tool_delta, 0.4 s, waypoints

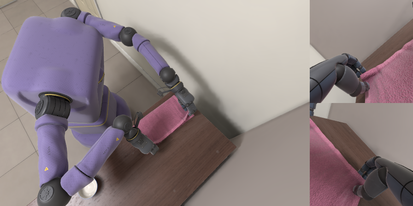R -56 747 110, -1 100 0, 75 0 -66, 25, tips 17 20 105, 26 61 106, 7 61 106. L 137 742 276, 32 87 -37, -59 48 65, 23, tips 17 -21 106, 26 -60 106, 7 -60 106. Camera 776, -3 92 40, 100 4 0

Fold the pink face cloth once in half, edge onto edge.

R499517498493499501514t500492500i500508500m500508500 L501486502510501501508t500505500i500496500m500496500
